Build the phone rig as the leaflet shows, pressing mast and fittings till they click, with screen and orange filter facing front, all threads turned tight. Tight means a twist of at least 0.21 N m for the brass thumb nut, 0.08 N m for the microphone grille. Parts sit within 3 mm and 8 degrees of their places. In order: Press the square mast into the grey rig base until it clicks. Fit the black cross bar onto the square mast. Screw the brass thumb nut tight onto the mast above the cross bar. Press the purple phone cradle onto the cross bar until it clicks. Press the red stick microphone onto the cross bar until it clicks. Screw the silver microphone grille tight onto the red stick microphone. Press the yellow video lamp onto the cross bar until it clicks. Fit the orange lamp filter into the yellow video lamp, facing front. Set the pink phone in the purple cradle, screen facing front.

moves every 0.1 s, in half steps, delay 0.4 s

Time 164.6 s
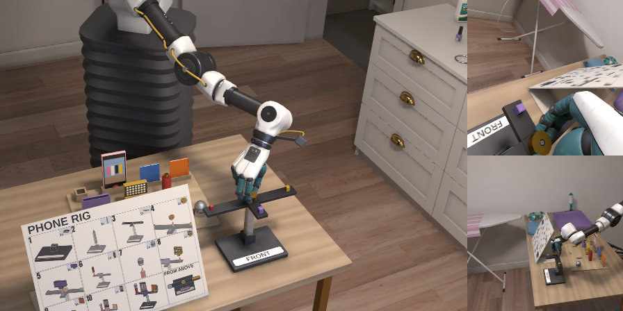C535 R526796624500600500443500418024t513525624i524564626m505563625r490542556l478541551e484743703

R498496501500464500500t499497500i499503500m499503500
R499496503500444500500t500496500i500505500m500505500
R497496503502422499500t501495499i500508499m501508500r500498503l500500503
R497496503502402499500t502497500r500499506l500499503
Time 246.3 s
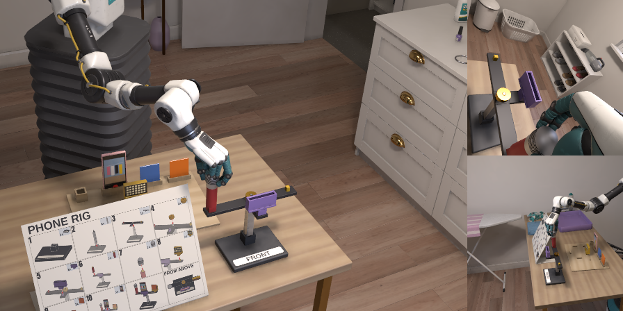C535 R500774611500600500592500461029t516524624i524569625m506569625r491539560l479539555e423745674

R496496501498596501500t500513497i499494499r500501499l500501499
R496496501499594503500
R496494501501592502500
R496494501500580500500i499495499r500501499l500501499
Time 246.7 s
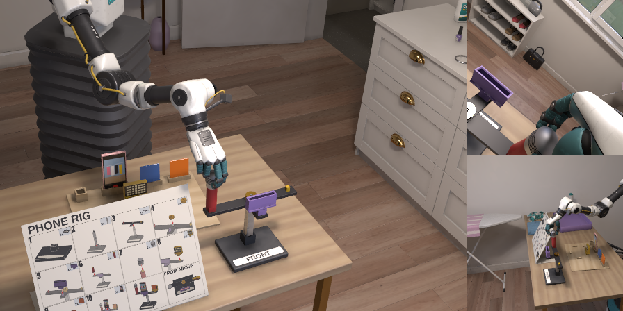C535 R500774611501600500545500411029t516524624i524568625m506568625r490540558l479540552e429750682

R496494501498562501500
R496494501498548501500
R494494502500530500500r500502499
R495494504500512500500
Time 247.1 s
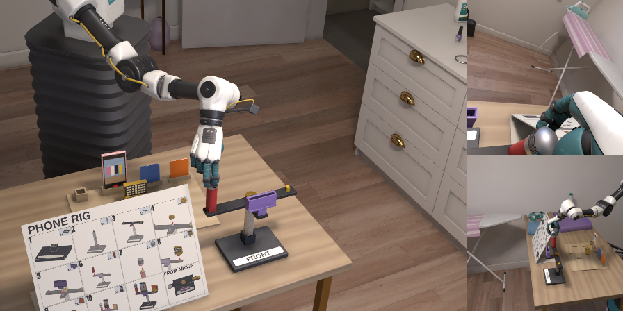C535 R500774611501600501480501402029t515524624i524568625m506568625r490541557l478541552e443742689

hold
hold
R496494501500494500500t501507499i499498499m500497499
R496496501500484500500t500501500i500500501m500499500
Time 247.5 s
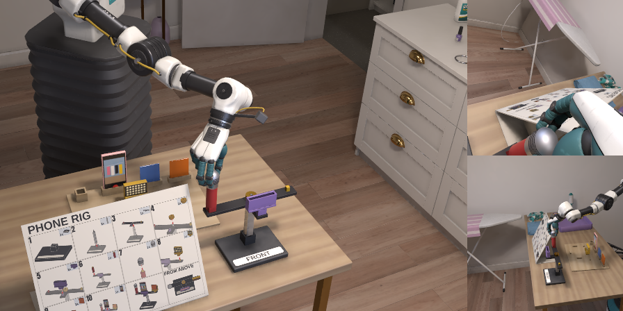C535 R500774611500600500452500412030t515523624i524568625m506568625r490543556l478542551e452728689

R497496503500466500500t500498500i500502500m500502500
R497496503500450500500t499496500i500504500m500505500
R497496503500434500500t499495500i500507500m500508500r500499502l500499501
R499496503500416500500t500496500m500506500r500496504l501497503
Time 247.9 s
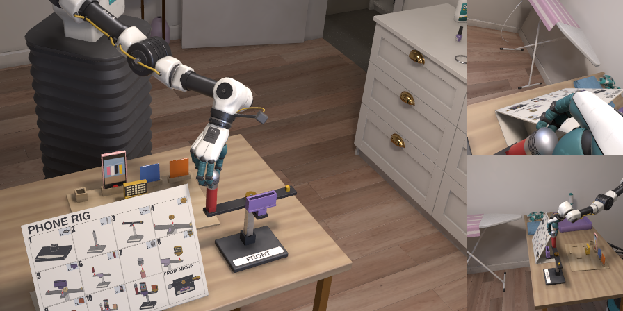C535 R500774611500600500454500411030t515522624i524568625m506568625r490543556l478542551e452728689

R500496504500402500500t500499500i500503500r500499505l501498505
R500496504499394498500r500499503
R500496504501392497500t500501500r499501505l500500502
R500496504502392499500l500500502
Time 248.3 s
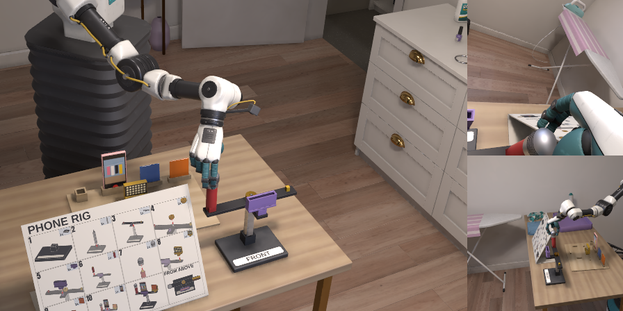C535 R500774611500600500492500400041t514518625i524573626m506574625r490542557l478541551e444741689

R500494504500394500500
R500494506501400497500r500500502l500500502
R500494504501406497500
R500494504501418497500l500500502
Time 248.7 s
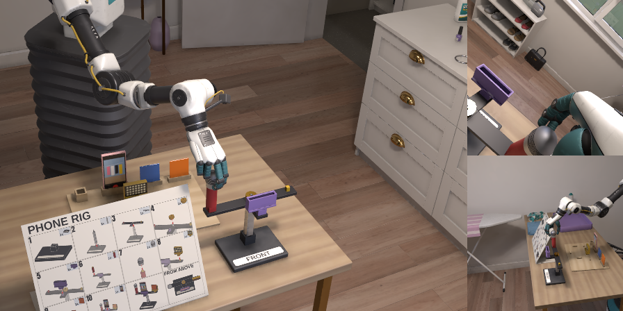C535 R500774611499600500563500423043t515517625i524575625m506576625r490541562l479539556e429750682

R500494504501430497500r500499501
R498494505502444499500l501500501
R498494505500466500500
hold
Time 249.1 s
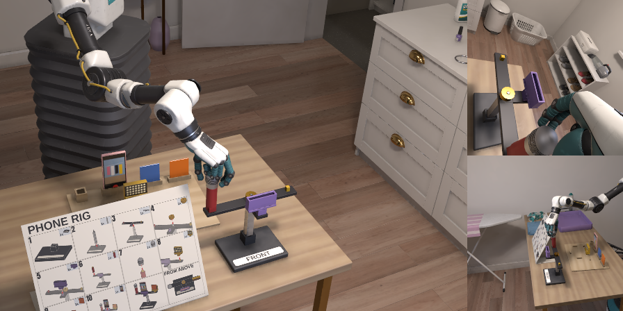C535 R500774611499600499598501483043t515518625i524575625m506576625r490541565l478539558e424743673

R496496506
hold
hold
Rt500506500i500495500m500495500
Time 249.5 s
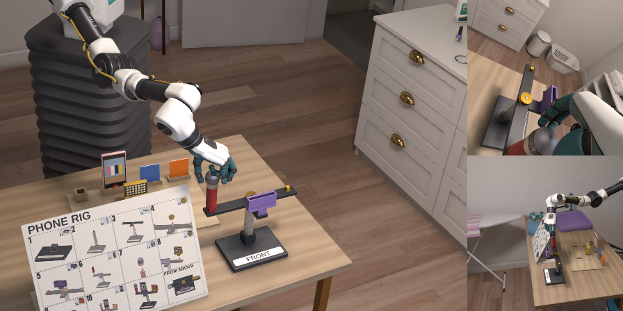C535 R500774611500600500599500516043t515518625i524575625m506576625r490540566l479539559e431730670

hold
Ri500495500m500495500
Rt500505500i500495500m500495500
Rt500500499i500495500m500495500
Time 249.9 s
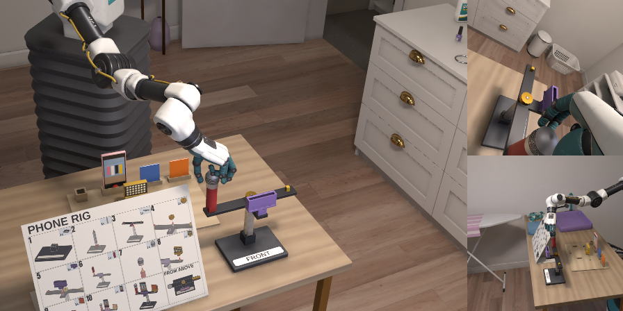C535 R500774611500600500599500516042t515518625i524575625m506576625r490540566l479539559e431730670

Rt500501500i500499500m500499500
Rt501506499i499498499m500498499
Rt501512498i499496499m500497498r500500497l500500498
R497496503500506500500t501515497i499493499m500494498l501500497
R497496503500526500500i499493498r500500497
R497496503500546500500i499492498m500493498r500500497l501501497
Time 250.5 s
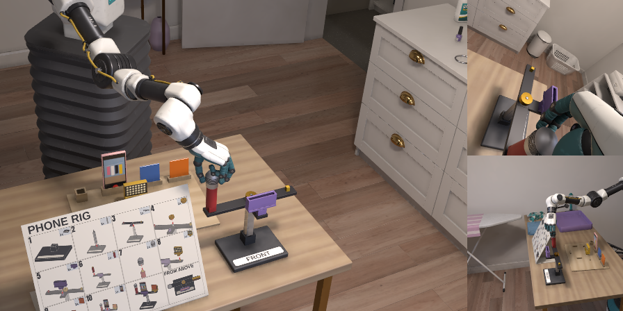C535 R500774611500600500599500516032t515522625i524569626m506569626r490540566l479539559e431730670

R497496503499566498500
R499496503499582498500r500500497l500500498
R499496503500590500500r500501497l500500498
R499496503500592500500
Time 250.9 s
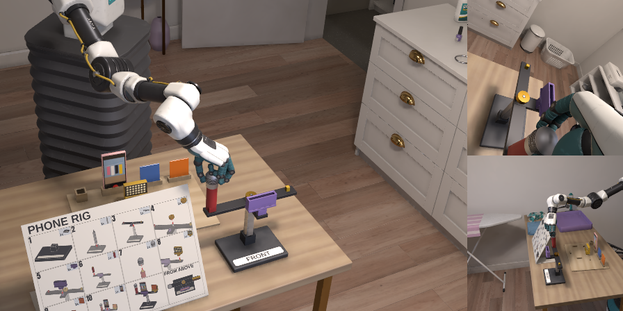C535 R500774611499600500600501503029t515524624i524569626m506569625r490540563l479539557e429734670

R499496503500596500500r500501497l500501498
R498496501500596500500
R498496501500598500500
R496496501498596501500r500501499l500501499
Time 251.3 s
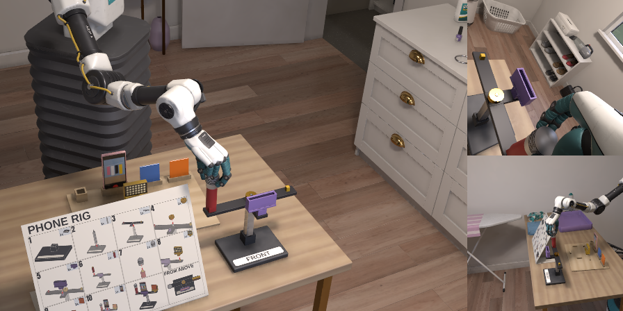C535 R500774611500600500585500447029t515524624i524569625m506569625r490541559l479540554e423747675

R496496501499592503500
R496496501499592503500
R496496501498582501500r500501499
R496496501498566501500
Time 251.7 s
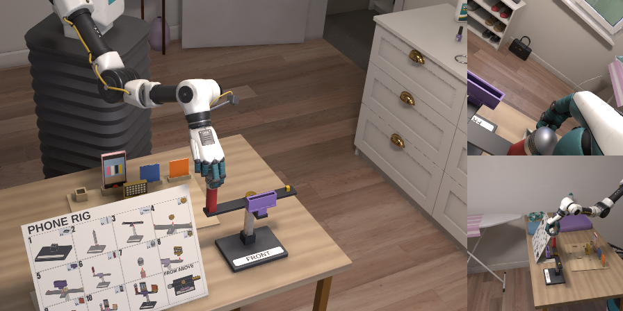C535 R500774611501600501530500405029t515524625i524568625m506568625r490541557l478541552e432750684

R496496501500550500500
R496496501500530500500
hold
R495496504500502500500
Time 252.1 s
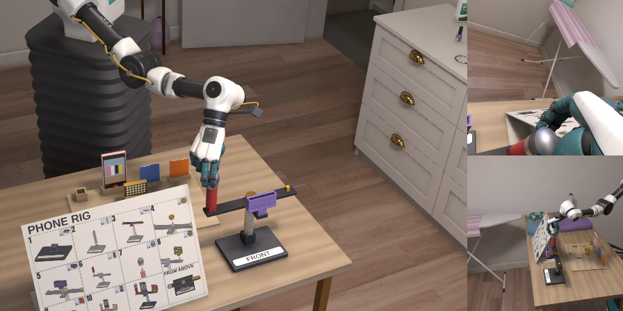C535 R500774611500600500469500405029t515523625i524568625m506568625r490542556l478542551e446739689

hold
hold
R497496503498494501500t502512498i499496499m500496499
R497496503498484501500t501505499i500498499m500499499
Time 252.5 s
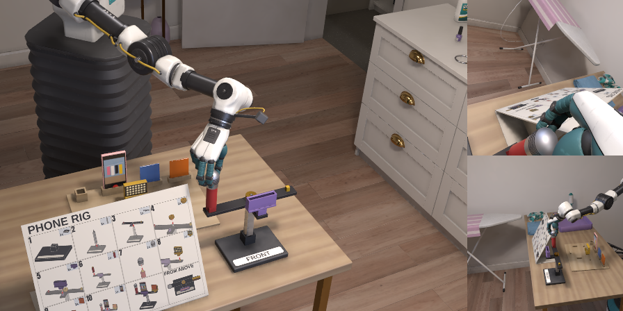C535 R500774611500600500452500412029t514523625i524567625m506568625r490543556l478542551e452727689

R497496503500466500500t500499500i500501500m500501500
R496496501500450500500t499497500i500503500m500503500
R496496501500434500500t499495500i500505500m500505500
R499496503500416500500t500495500i500506500m500506500r500498503l500500502
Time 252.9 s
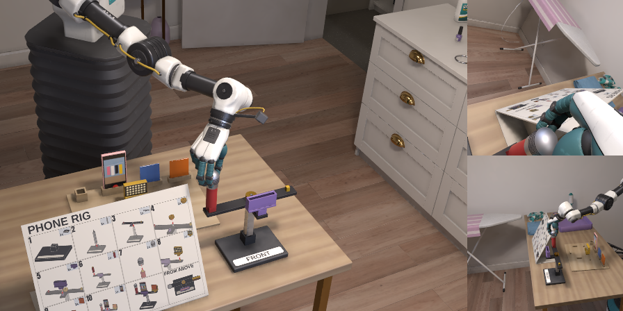C535 R500774611500600500454500411030t515523625i524568625m506568625r490543556l478542551e452728689

R500496504500402500500r500498506l500499503
R500496504499394498500t500500499r500498506
R500496504499390498500t500501500m500501500r500500503l501498505
R500494506500392500500r500500502l500499503
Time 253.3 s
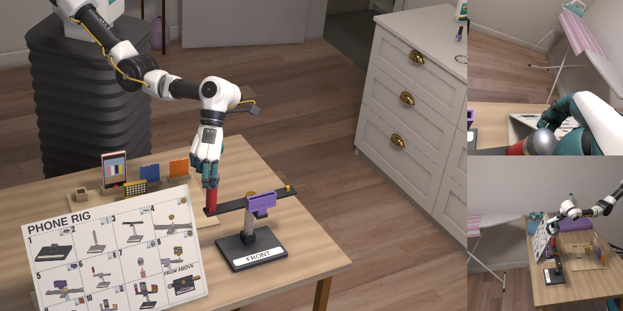C535 R500774611500600500492500400038t515519625i524572625m506572625r490543556l478542551e444742689

R500494506502392499500t500501500r500500502l500500503
R502494506501398497500l500500502
R500494504501404497500r500500502
R500494506501414497500r500500502
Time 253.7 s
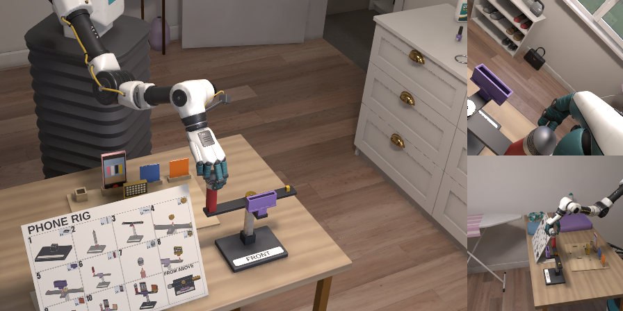C535 R499774611499600499563500422043t515517624i524575625m506575625r490540562l478540556e429750682

R500494506501428497500l501500501
R498494505499444498500
R498494505499466498500
hold
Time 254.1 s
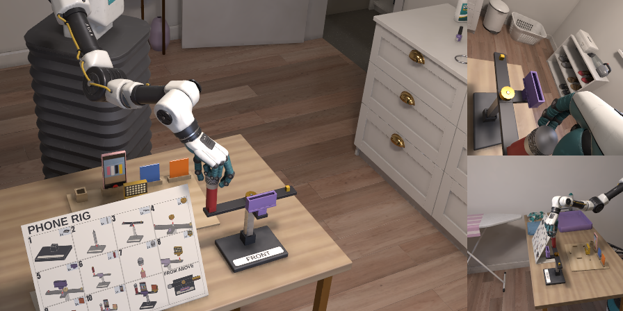C535 R500774611499600500598501482042t515518624i524575625m506575625r490540564l478540559e424743673

hold
Rt500501500i500499500m500499500l500499500
Rt500505500i500495500m500495500
hold
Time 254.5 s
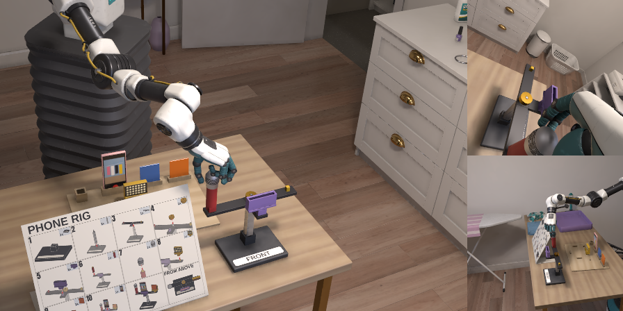C535 R500774611500600500599500516042t515518624i524575625m506575625r490540566l479540559e431731670

Rt500505500i500495500m500495500
Rt500504500i500495500m500495500
Rt500499500i500498500m500495500
Rt500503499m500499499
Rt501509498i499497499m500498498r500500498l500501499
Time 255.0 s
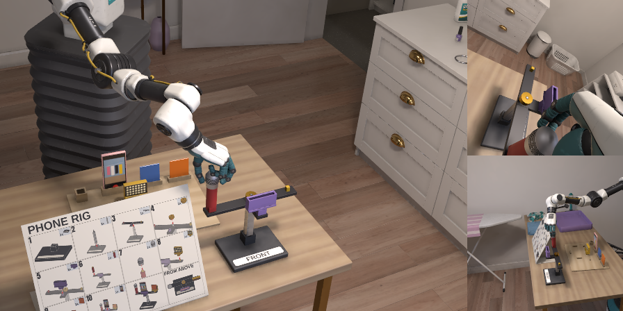C535 R500774611500600500599500516034t515522624i524571625m506571625r490540566l479539559e431730670

Rt501513497i499496498m500497498r500500497l501500497
R497494503500514500500t501509498i499496499l501500497
R497494503500538500500m500496499r500500497l501500497
R498494505500558500500i500495499r500500497
R498494505500574500500t500509499l500500498
